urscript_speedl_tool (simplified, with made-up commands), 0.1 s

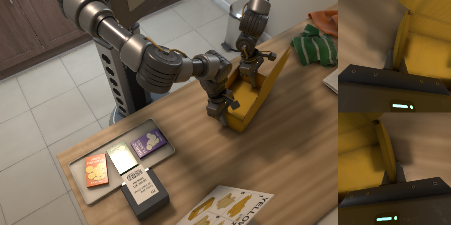R 176 946 578, 28 93 -22, -61 0 -79, 10. L 319 945 765, 29 93 -21, -60 0 -80, 9. Base. Camera 1825, -4 83 55, 100 5 0

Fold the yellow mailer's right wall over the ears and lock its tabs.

right: speedl(in_tool([0.015, 0.002, -0.048, -0.01, -0.10, 0.02]), a=5)
right: rq_move(233)
left: speedl(in_tool([0.000, 0.000, 0.000, 0.00, 0.00, 0.00]), a=5)
left: rq_move(238)
set_base([0.000, 0.000, 0.00])
